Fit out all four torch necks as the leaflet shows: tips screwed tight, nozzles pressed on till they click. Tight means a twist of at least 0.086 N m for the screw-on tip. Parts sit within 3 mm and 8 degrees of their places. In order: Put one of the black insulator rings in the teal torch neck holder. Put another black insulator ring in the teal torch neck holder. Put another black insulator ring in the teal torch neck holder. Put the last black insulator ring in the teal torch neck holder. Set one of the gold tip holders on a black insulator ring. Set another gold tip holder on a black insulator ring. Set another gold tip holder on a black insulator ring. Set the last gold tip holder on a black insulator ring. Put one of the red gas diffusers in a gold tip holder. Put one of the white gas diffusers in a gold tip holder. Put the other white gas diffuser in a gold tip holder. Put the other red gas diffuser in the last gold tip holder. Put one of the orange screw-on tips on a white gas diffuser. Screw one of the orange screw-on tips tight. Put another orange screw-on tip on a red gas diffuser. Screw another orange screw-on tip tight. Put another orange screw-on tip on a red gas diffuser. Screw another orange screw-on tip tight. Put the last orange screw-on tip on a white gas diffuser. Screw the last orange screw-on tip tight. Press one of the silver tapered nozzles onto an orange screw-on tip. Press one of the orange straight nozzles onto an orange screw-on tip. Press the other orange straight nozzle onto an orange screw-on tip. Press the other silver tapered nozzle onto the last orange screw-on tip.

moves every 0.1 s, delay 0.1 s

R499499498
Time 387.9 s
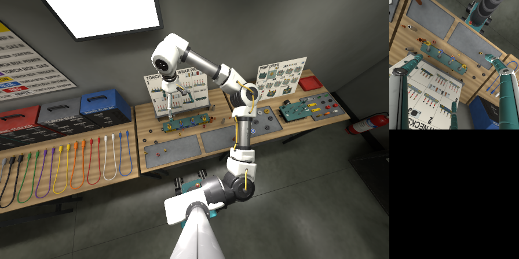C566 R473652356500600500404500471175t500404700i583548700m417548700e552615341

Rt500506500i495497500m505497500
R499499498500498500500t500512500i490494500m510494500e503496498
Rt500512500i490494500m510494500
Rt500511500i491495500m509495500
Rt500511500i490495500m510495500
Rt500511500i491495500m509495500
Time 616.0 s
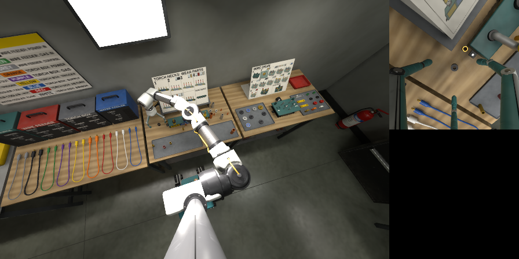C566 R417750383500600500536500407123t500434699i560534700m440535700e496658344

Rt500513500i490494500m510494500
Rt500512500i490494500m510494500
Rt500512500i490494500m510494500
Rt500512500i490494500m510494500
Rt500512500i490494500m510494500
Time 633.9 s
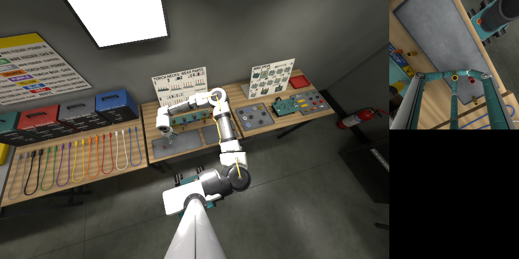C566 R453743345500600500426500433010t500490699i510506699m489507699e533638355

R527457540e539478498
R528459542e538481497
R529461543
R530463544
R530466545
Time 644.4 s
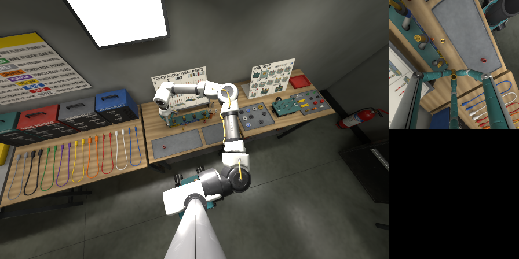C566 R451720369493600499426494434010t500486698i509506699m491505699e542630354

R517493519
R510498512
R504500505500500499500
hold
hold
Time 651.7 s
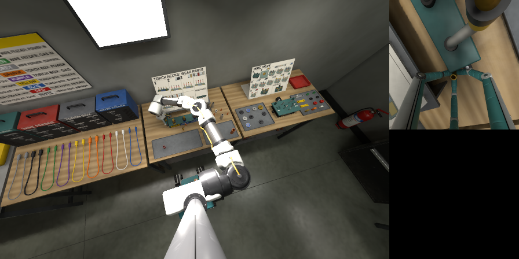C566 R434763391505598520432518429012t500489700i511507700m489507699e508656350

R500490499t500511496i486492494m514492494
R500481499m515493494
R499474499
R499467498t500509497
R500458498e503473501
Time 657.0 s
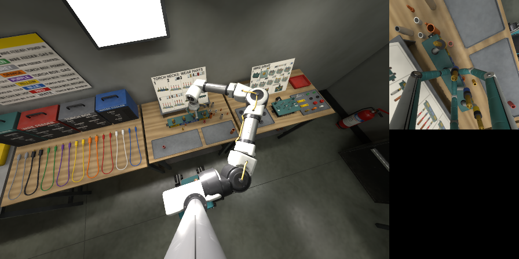C566 R499732386503600507433507426027t500481699i517510699m483511699e575633348

R499492499
R498484498i501501500
R497474493500496500500
R495468485499492500500e503485495
R491470474499486499500
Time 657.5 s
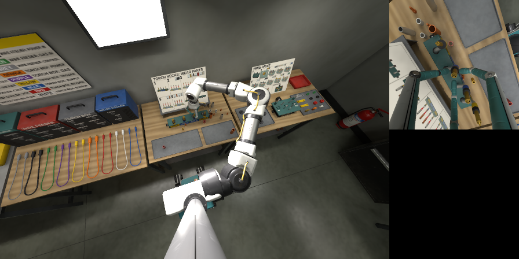C566 R498726385502600506436506423029t500479699i518511700m482510699e575630347

R486477465498483499500
R483487460498480499500
R483494460498479499500
R483500462498478500500
R484503464498478500500
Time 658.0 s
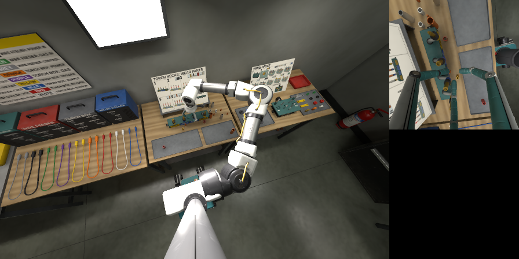C566 R491720369502600505463505407029t500479699i518511700m482510699e574626347

R483506465498478500500
R483509467498478500500
R481513468498478500500
R480517470498479500500
R479523475498479500500
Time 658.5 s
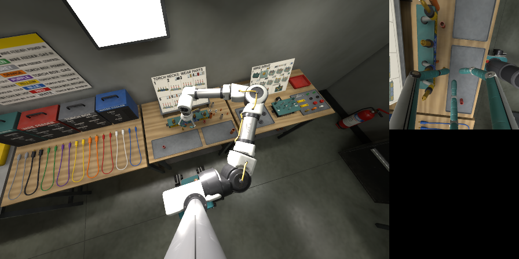C566 R484725357501600503491503400029t500479699i518511700m482510699e569628349

R478529482498479500500e479514509
R478537497498479501500
R479543513499481501500
R483545527499487501500
R486543534
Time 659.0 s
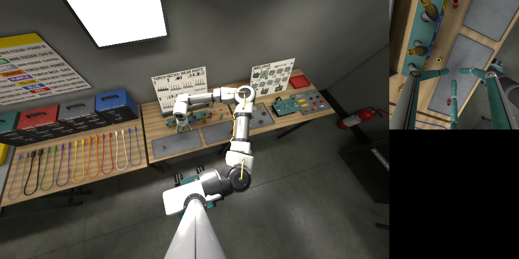C566 R476740357500600500519500402030t500479699i518511700m482510699e559636354

R489537533
R491531528501499500500
R494523521
R495516515
R497508508
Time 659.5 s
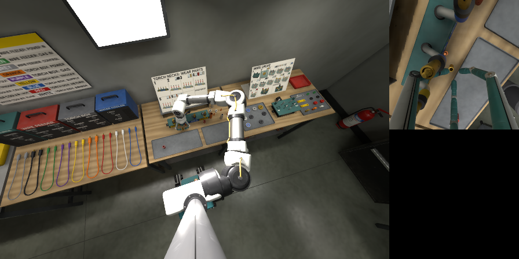C566 R473753368500600499521499402030t500479699i518511700m482510699e554645355

hold
R499500500
hold
hold
R500499499
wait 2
R500505499
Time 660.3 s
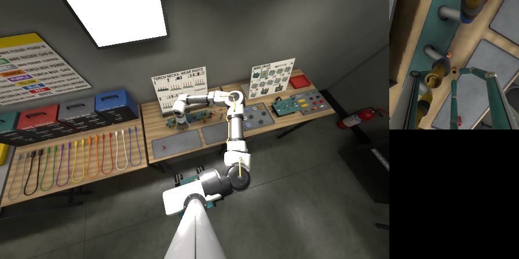C566 R473754370500600500521500402030t500479699i518511700m482510699e553646355

R499511499
R499517498
R499519499
R499517499
R500513499t500502500i498498500m502499500
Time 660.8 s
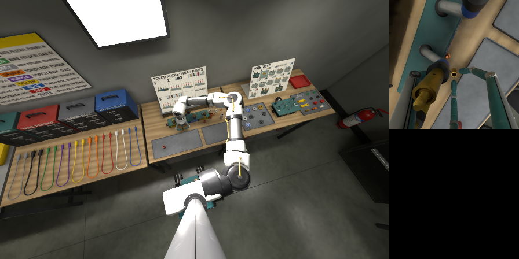C566 R472761370500600500521500402029t500479699i518511700m482510699e552650356

R500507498t500504500i496497500m504498500e499503500
R500503498i496497500e499500500
R499501498t500504500i496497500m504498500
Rt500504500i496498500m504498500
Rt500504500i496498500m504498500
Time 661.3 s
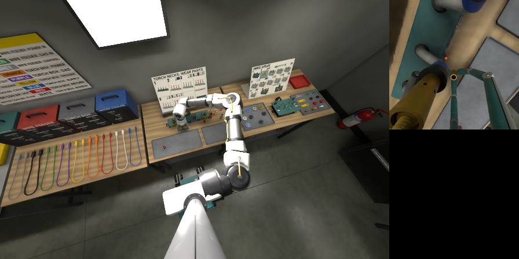C566 R473763369500600500521500402015t500486699i512507700m488507699e551651356

Rt500504500i495498500m504498500
Rt500500501i495497500m504498500
Rt500502499i495497498m504497498
R499495499t500507497i491494495m509495496
R499489499t500512495i487493493m513493494
R499478499t500511496
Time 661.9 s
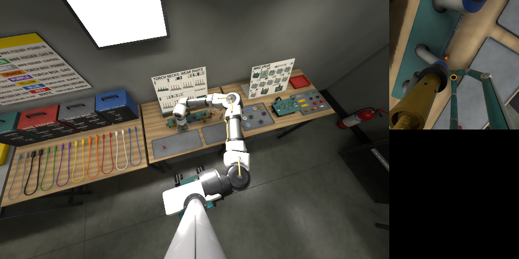C566 R473762369500600500521500402011t500488699i509505699m490506699e551650356

R500468499i488493495m513492495
R500461499t500509497
R500458499m512491494
R499457499
R499456499
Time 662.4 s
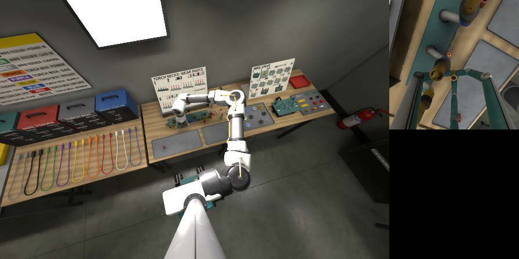C566 R473747370500600500521500402010t500488698i509505699m490506699e555643355

R499453498
R499449498e507474495
R502447500
R508449503
R520456508
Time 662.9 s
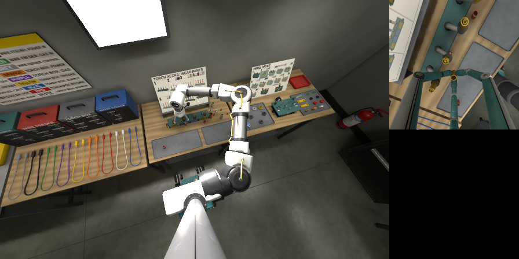C566 R473727370500600501521501402010t500488698i509505699m490506699e558632353

R534465515
R546474521i488494496m512491495
R554482524
R557488526
R558493527e544503484
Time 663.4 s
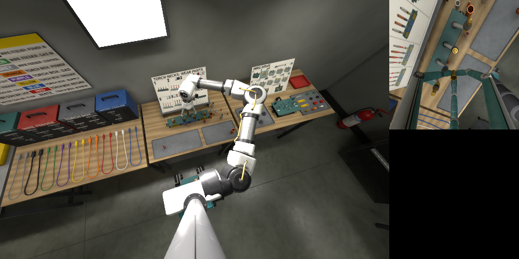C566 R492716379499600500521500402010t500488698i509505699m490506699e575630348

R557497526
R555500525
R550502522
R543503519
R532504514
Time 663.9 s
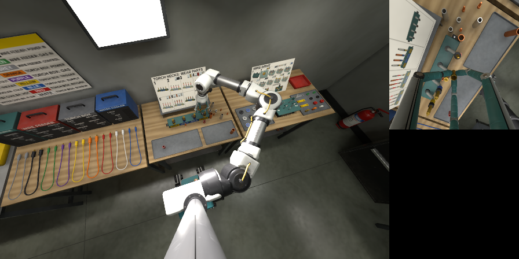C566 R515717390499600500521500402010t500488698i509505699m490506699e588632341

R522504510
R512504505
R506502502
hold
hold
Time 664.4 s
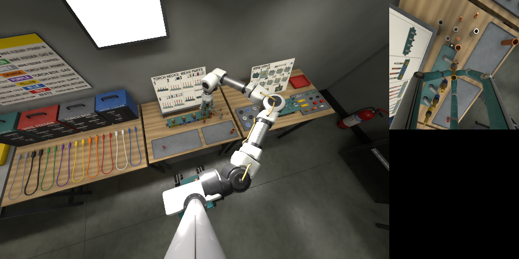C566 R520719392500600500521500402010t500488698i509505699m490506699e592634340

hold
hold
Rm512490495
hold
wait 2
R498503498
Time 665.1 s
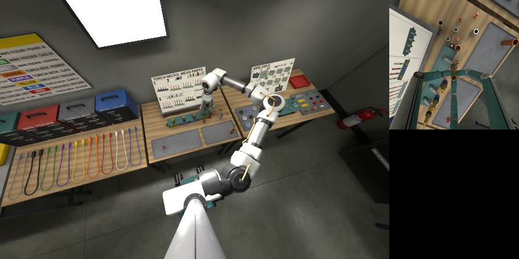C566 R520719392500600500521500402010t500488698i509505699m489506699e592634340

R497508497500500499500
R497512497
R498513498
R499511499
R500510499e501503500
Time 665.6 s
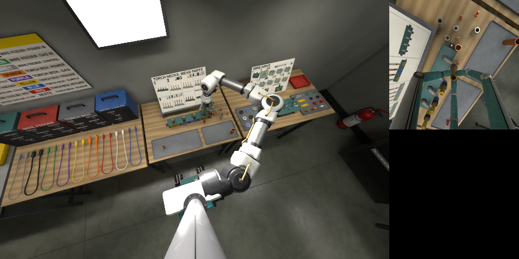C566 R520723392501600500521500402010t500488698i509505699m489506699e591636341

R500511498e501503500
R499514498
R499516498
R499517499
R499514499
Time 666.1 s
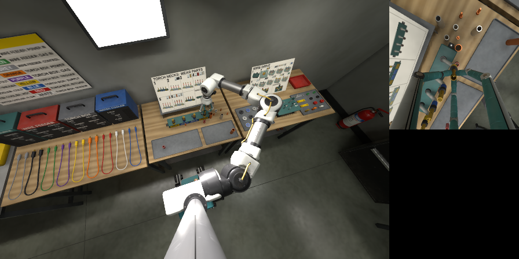C566 R520729392501600500521500402010t500488698i509505699m489506699e590637342

R499510498
hold
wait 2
R499501499t500505499i494496498m507496498
R499501499500499500500t500501500i499500500m500500501
Rt500499500i501501500m499500500
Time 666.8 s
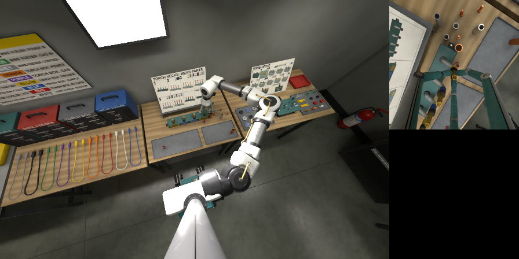C566 R519732392501600500521500402011t500487699i510505699m489506699e590638342

Rt500498500i501501500m498500500
R499499498500499500500i501501499m498501499
Rt500498500i502501500m498501500
Rt500495500i506503500m496503500
hold
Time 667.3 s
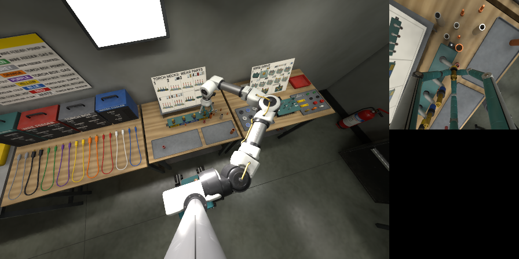C566 R519732392501600500522500403020t500483699i513508699m485508699e590639342

R499499499m497502500
R499498499t500497500i503502500m497502500
R499491499t500496500i504502500m496503500
R499482499500501500500m497502500
R500468498501504500500
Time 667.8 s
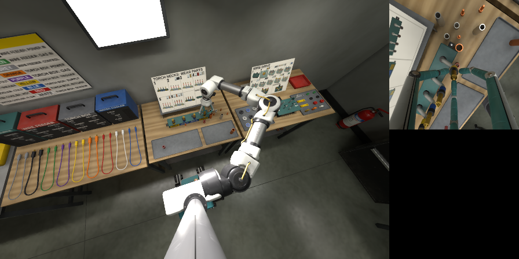C566 R519731392500600500522500403033t500477699i520511699m480511699e590638341

R500458496502508500500
R501452493503512501500
R502454488504516501500e514483487
R504468482504517502500e518488485
R506488477504517502500e520496485
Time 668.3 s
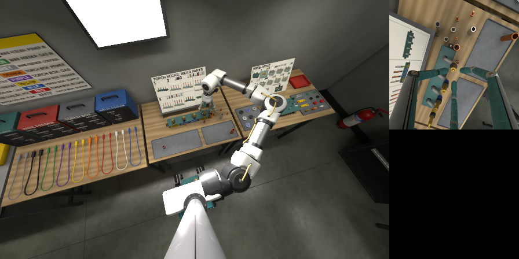C566 R520715390500600504508504400035t500476699i521512699m479512699e595631337

R506517474504520503500e521505486
R506540475505525503500e521514488
R505557479505530505500e516520492
R503564485506531506500
R501566494506530506500
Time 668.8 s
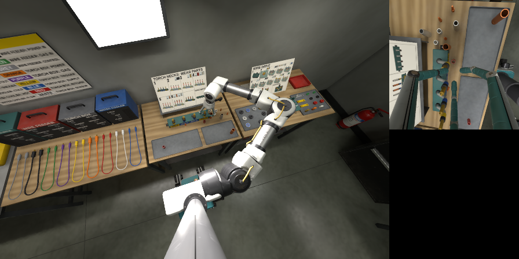C566 R522729381497599513469511406035t500476699i521512699m479512699e602636333

R499565500505528506500
R497557506504523505500
R496547510503517505500
R496533510503511503500
R497522508502507502500e494507505
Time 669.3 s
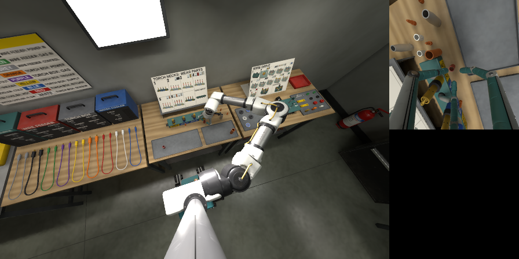C566 R522751383495598519442513420035t500476699i521512699m479512699e599645336

R498511505
hold
hold
hold
hold
hold
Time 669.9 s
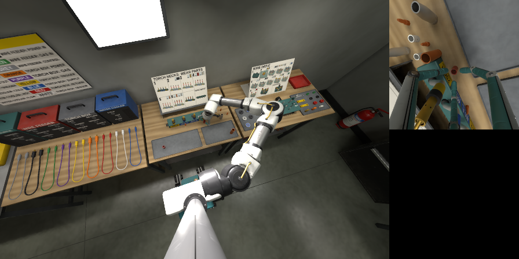C566 R521755386495598520438513423035t500476699i521512699m479512699e598646338

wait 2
R498504500
R497511501
R497517502
R498520503
R499517502
R499513501t500501500i498499500m502499500
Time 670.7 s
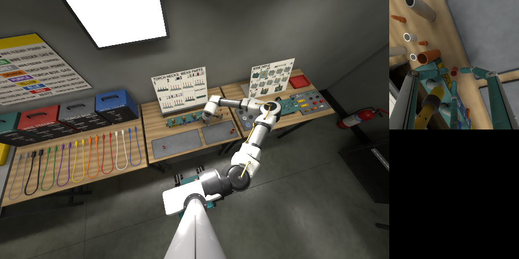C566 R521762387495598520438513423035t500476699i521512699m479512699e595648340

R499507500t500503500i496498500m504498500
R499503500i496498500m504498500
Rt500503500i496498500m504498500
Rt500503500i496498500m504498500
R499499498t500503500i496498500m504498500
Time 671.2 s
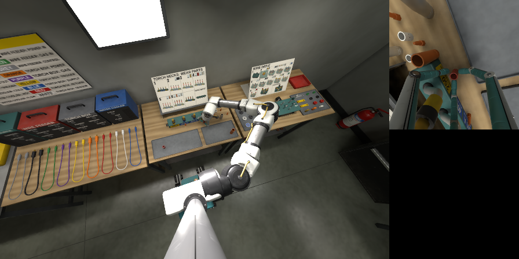C566 R521764388495598520438513423025t500480699i516509699m484509699e595650340

Rt500503500i496498500m504498500
Rt500503501i496498500m504498500
Rt500499501i499500500m500499500
R500495498t500503499i495497498m505497498
R500489497t500508497i490494496m511494496
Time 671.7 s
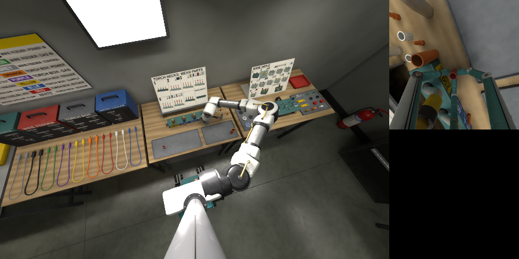C566 R521764387495598520438513423019t500482700i513507700m487507700e595650340

R501480492t500511496i487492494m514493494
R502471485
R501460480499500500500t500509497i487493495m513492495e516485487
R498450477498500500500m512492495e515482487
R493442480497500499500e510478490
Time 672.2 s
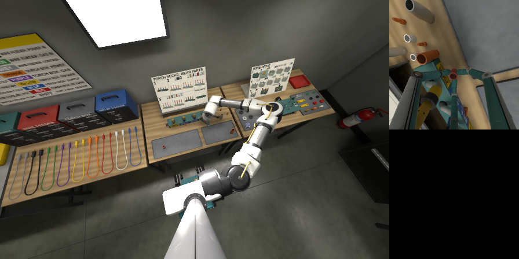C566 R521754383495598520438513423016t500484699i512506699m489507699e600644336

R487438484497500499500e503476494
R480437490496500499500
R474438497496500499500
R467443505496500499500
R461452511
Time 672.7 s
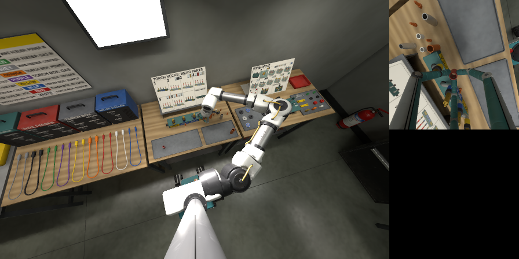C566 R513726379496599515438509422016t500484699i512507699m488507699e596634337

R459465515497500499500
R461480517498500499500
R469493515
R478502511
R487504505500500500500
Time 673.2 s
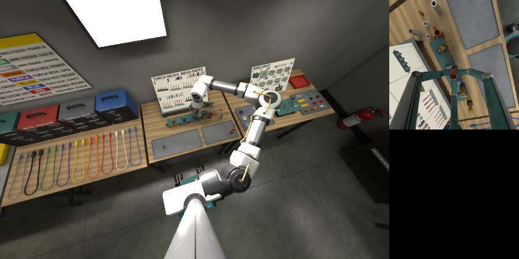C566 R500718385497599512438508422016t500484699i512507699m488507699e583630344

R494503501
hold
hold
hold
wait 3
R499505499
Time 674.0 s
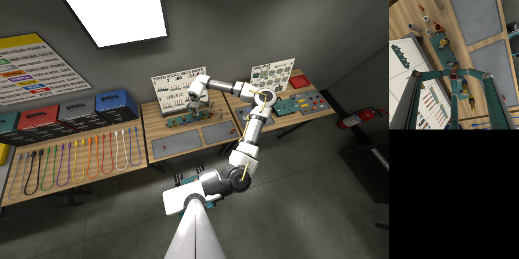C566 R498719386497599512438508422016t500484699i512507699m488507699e581631345

R499511499500500499500
R499514498
R498513498e497503502
R499513498
R499513499
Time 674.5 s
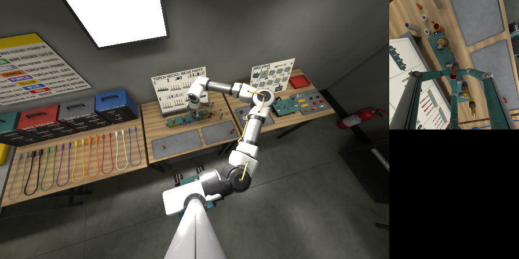C566 R498725386498599512438508422016t500484699i512507699m488507699e580632346

R500517499
R499519499
R499518499
R499513498
R499507499
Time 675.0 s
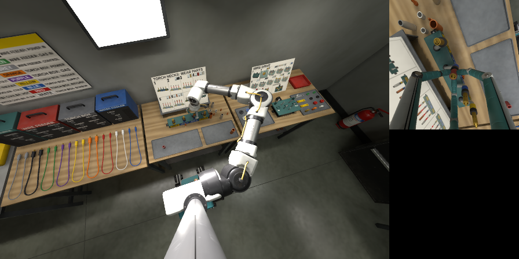C566 R498732386498599512438508422016t500484699i512507699m488507699e579635347

hold
hold
R499500499500499499500t500507498i490495497m509495497
R499500499500498499500t500502499i497498499m503498499
Rt500499500i501500500m499500500
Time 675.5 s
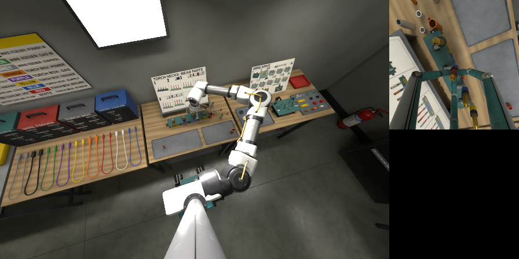C566 R498733386498599512439508421017t500483699i513507699m488507699e579635347

Rt500499500i501501500m499501500
Rt500498500i501501500m499501500
Rt500498500i502501500m498501500
Rt500495500i505503500m495503500
Rt500497500i505503500m495503500
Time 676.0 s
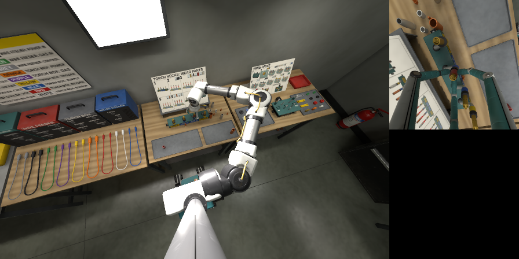C566 R498733386498599512440508421027t500478699i517510699m483510699e579635347

Rm496502500
R500497498t500498501i503502500m497502500
R500491498
R501483499m498501500
R505471501
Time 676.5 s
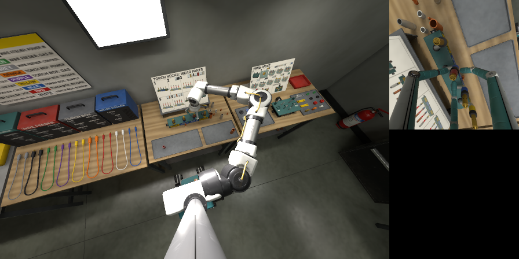C566 R498731386498599512440508421035t500476700i521512699m479512699e579635347

R513463503499501500500
R529463508498502500500
R544470513498503500500e533495482
R556484519498504500500e537501480
R561496521497505500500
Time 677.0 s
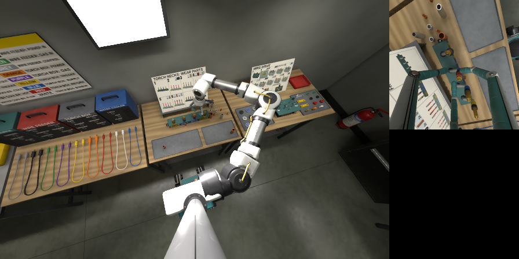C566 R511718390498599510437507422036t500476700i521512699m479512699e589631341

R561511523497505499500
R558521524496505499500
R554530525497505499500
R549536525497506499500
R544542525497506499500
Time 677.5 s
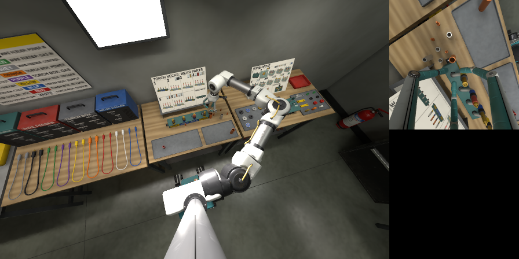C566 R537729401499600504431502428036t500476700i521512699m479512699e599639336

R539546526498505499500
R532549527498505499500e492520508
R525550526499504499500
R517545524499503499500
R510538521500502500500
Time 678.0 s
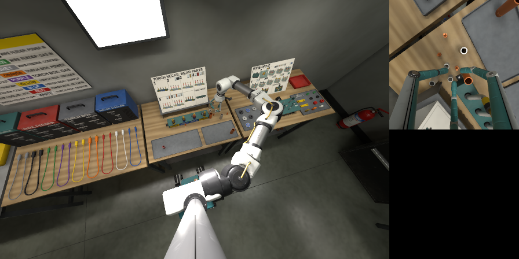C566 R548750412500600500427500432036t500476700i521512699m479512699e595647339

R504528516500502500500
R500518510
R498509505
hold
hold
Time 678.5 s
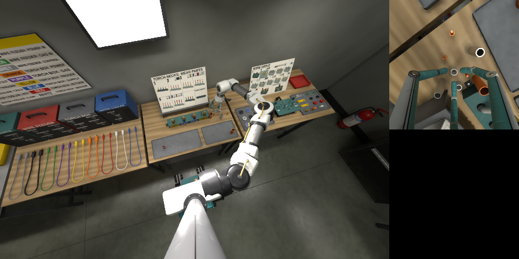C566 R549757416500600500426500433036t500476700i521512699m479512699e590652342

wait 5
R500498498
hold
hold
hold
R499498499
hold
hold
R499504498
R499509498
R499515498
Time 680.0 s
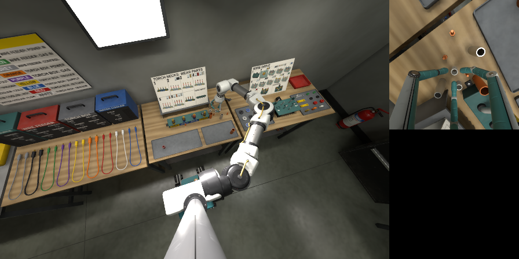C566 R549757416500600500426500433036t500476700i521512699m479512699e590653343

R499516498
R499514498
R499510499t500503500i498499500m502499500
R499506499t500505500i496498500m504498500
Rt500505500i496498500
